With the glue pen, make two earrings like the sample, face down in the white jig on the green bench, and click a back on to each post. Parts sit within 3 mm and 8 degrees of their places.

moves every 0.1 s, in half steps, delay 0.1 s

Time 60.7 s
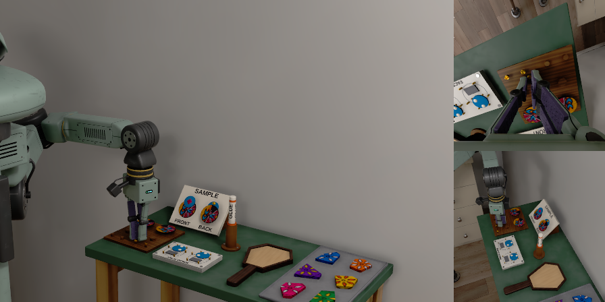C517 R452684677500600500441500581004e377633726

hold
hold
hold
hold
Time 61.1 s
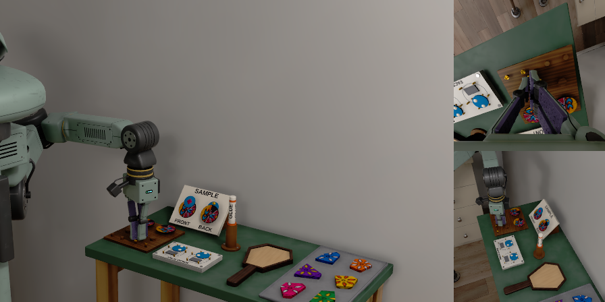C517 R452684677500600500441500581000e377633726

hold
R502480498
R510464496500496500500
R538468487500486500500
R565484476500474500500
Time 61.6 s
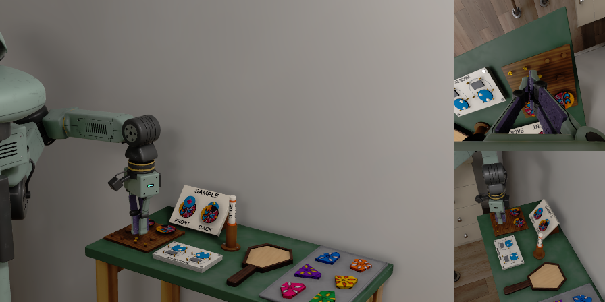C517 R456679676500600500437500578000e381629725

R579494468500470500500
R581496468500468500500
R579498470500470498500
R567504474500474498500
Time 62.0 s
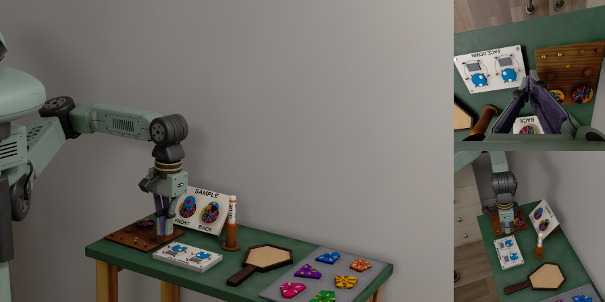C517 R471678670499600500423499563000e396625723

R542510483500480498500
R520514493500486498500
R506510498500492498500
R502504500
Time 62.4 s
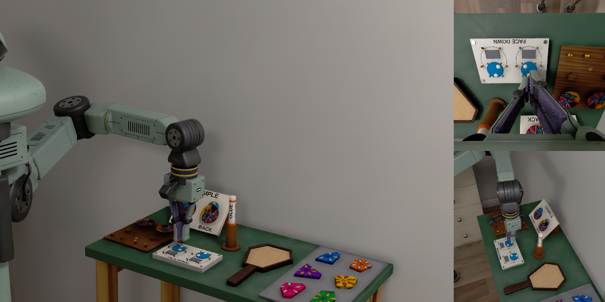C517 R479680667500600500415500552000e406623720

hold
hold
R500504500
R500510500
R500512500
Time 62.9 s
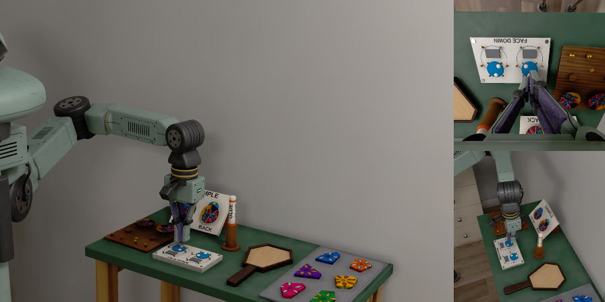C517 R479680667500600500415500552000e406624720

R498510500
R498506500
hold
hold
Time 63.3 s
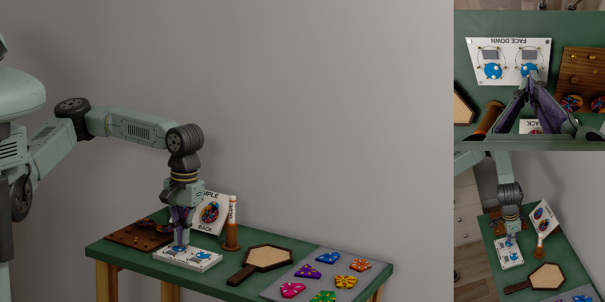C517 R479682667500600500415500552000e406625720

R500500500500500500510
R500500500500500500503
hold
hold
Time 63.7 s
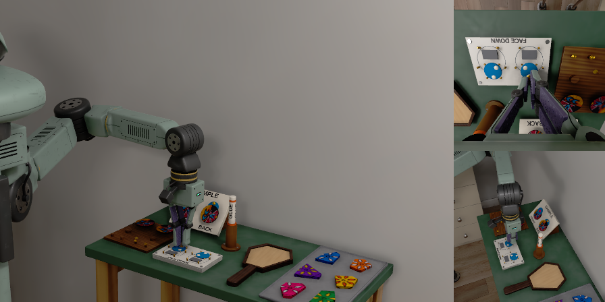C517 R479682667500600500415500552008e406625720

hold
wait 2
R494484504
R482470511
R455474525500498500500
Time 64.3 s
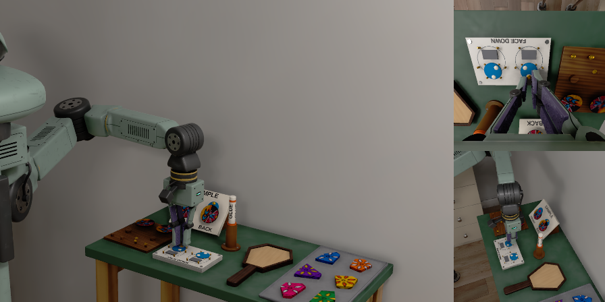C517 R479681668500600500415500552008e405624720

R431490536500496500503
R419496544500496500500
R419498544500498502503
R421500542500498502500
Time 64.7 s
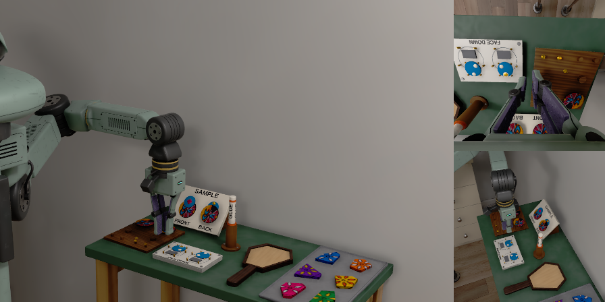C517 R466677675501600500414501550011e389624723

R429504538500496502500
R453512525
R480518511
R494514504
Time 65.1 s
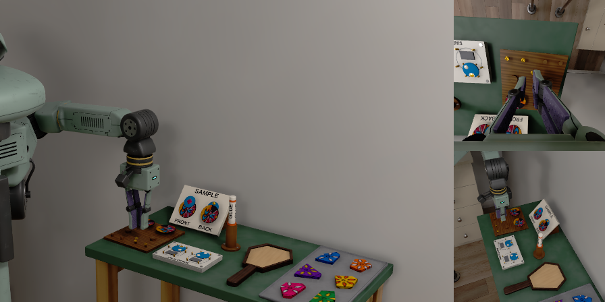C517 R451678682500600500413500549012e372627724

hold
hold
R500506500500500500497
R500512500
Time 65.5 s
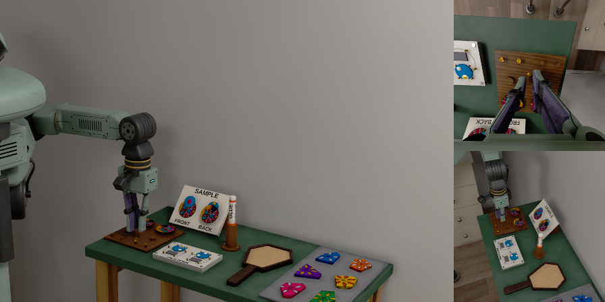C517 R450680682500600500413500549012e371628724

R500518500
R500518500
R500512500
hold
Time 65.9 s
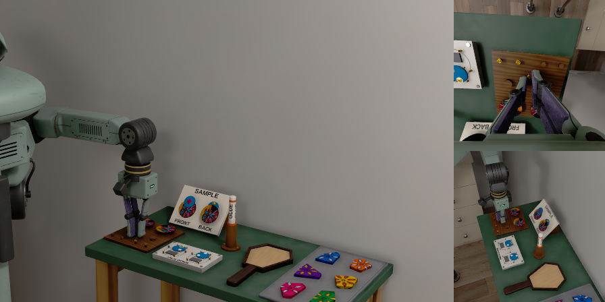C517 R450684682500600500413500549009e371629724

hold
R500498500500500500492
hold
R500500500
hold
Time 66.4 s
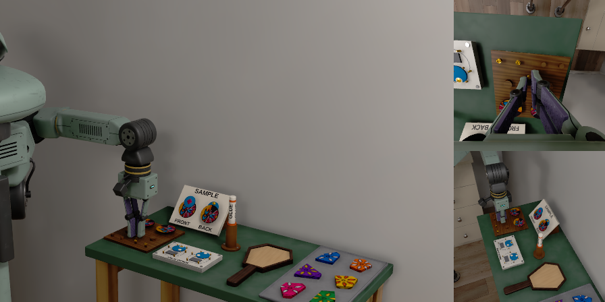C517 R450684682500600500413500549004e371629725

hold
hold
hold
hold
R506480496
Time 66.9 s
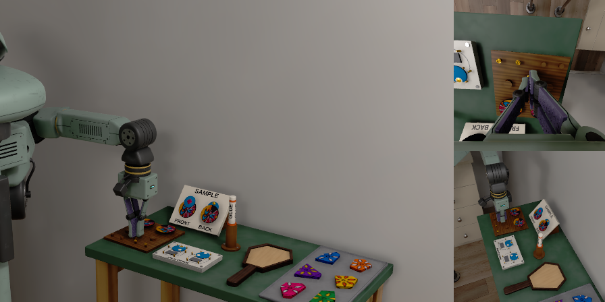C517 R450684682500600500413500549000e371629725

R516462490
R545468473
R575486458500502500500
R593498449
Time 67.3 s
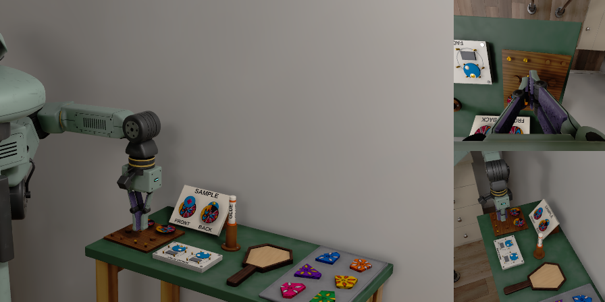C517 R457678679500600500413500549000e383625724

R596498447500502498500
R596498447500502498500
R594498447500502498500
R589500448500502498500
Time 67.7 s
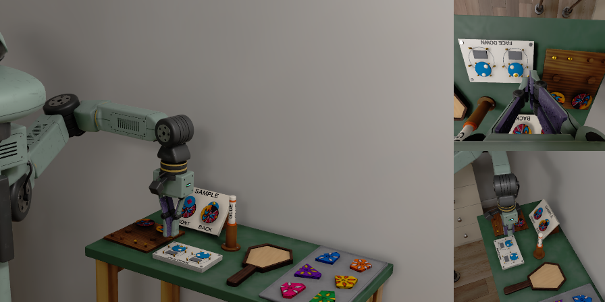C517 R475678669499600500414499550000e402622721

R583502452500502498500
R559508468500502498500
R532514483
R514512494
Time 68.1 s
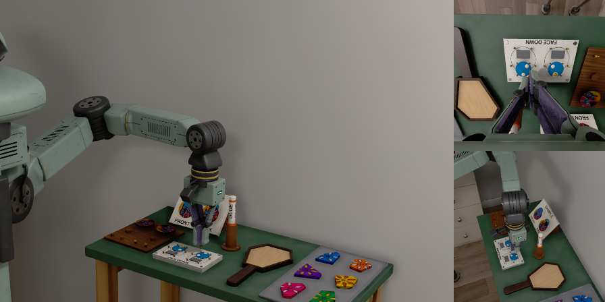C517 R492678659499600500414499552000e420622713

hold
R500500500
hold
hold
R500506500
